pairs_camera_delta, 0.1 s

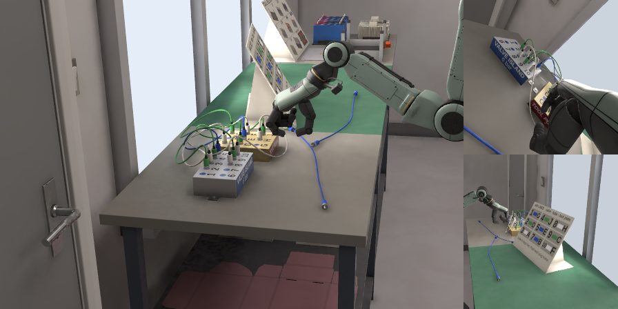R 162 -50 1849, 2 88 47, -100 0 5, 14, tips 22 33 128, 23 80 131, 8 52 89, -14 48 80. Base. Camera 673, -4 -94 -35

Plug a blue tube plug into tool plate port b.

position x=+30 y=-13 z=+34 rotation rx=-8.6 ry=+8.5 rz=+4.0 grip=+1 thumb thumb_x=+0 thumb_y=+0 thumb_z=+1 index index_x=-1 index_y=+0 index_z=+0 middle middle_x=+0 middle_y=+0 middle_z=-1 ring ring_x=+0 ring_y=+0 ring_z=-1 | base forward=+0 left=+0 turn_left=+0.0
